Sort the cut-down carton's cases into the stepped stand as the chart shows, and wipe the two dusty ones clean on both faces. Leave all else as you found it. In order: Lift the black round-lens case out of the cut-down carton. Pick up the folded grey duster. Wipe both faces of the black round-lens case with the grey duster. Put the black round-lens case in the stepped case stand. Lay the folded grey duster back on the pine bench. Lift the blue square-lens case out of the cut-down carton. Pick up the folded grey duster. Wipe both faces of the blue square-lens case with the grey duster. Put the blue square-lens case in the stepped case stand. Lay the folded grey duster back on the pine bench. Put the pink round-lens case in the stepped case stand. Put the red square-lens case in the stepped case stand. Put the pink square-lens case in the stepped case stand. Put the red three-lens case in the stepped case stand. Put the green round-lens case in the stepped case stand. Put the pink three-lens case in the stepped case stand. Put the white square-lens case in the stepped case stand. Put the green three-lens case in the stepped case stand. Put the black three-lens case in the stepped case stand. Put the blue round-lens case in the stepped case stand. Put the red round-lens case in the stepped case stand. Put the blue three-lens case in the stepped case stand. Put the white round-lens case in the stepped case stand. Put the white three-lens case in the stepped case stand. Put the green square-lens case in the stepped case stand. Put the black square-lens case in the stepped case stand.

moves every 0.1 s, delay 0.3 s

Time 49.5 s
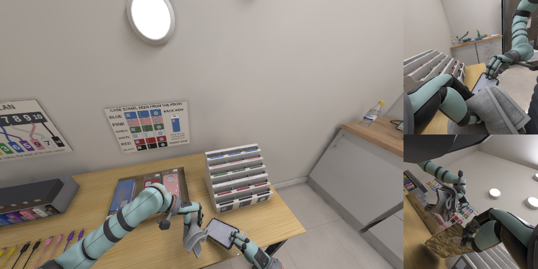C535 R530645296445557561459418539006t512528605i520546604m507547605e623599246 L496637303530587461414507449012t507489604i517466602m504463604e405618265 E506532

L464501490510516504500e478486489
L464500490510516504500
L464500490511516504500
L464501490511516504500
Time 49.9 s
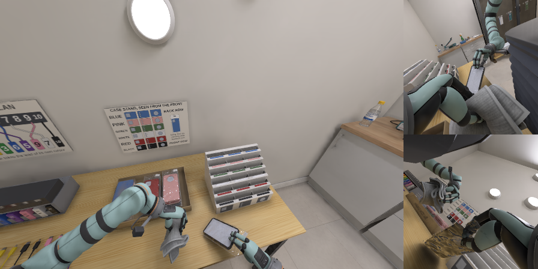C535 R530645296445557561459418539006t512528605i520546604m507547605e623599246 L480638300518594471405509471012t509490604i517466602m504464604e394611260 E506532

L465501490510516504500
L467501491510515504500e485487483
L479500494506509503500e491493488
Le497497497
